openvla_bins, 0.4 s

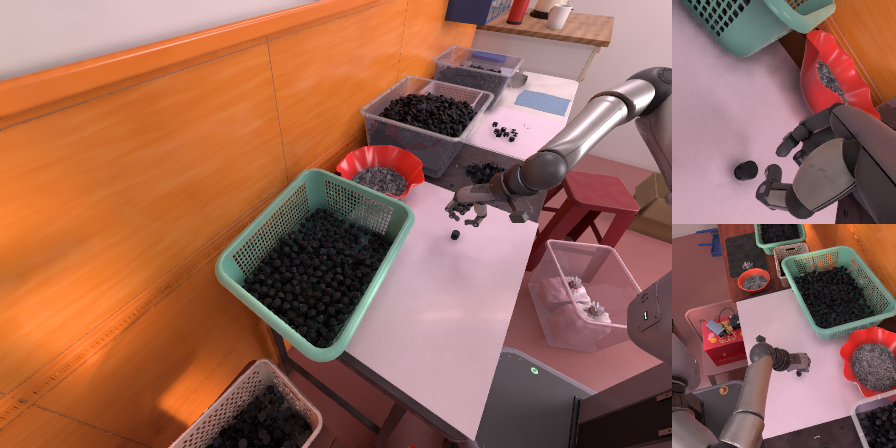R 295 -6 702, 0 70 71, -82 -40 40, 5, tips 15 24 91, 16 47 92, 5 37 62, -8 34 55. Camera 556, 0 -70 -71

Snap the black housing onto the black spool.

128 128 128 128 128 128 0 128 132 128 128 126 128 128 128 128 128 128 128
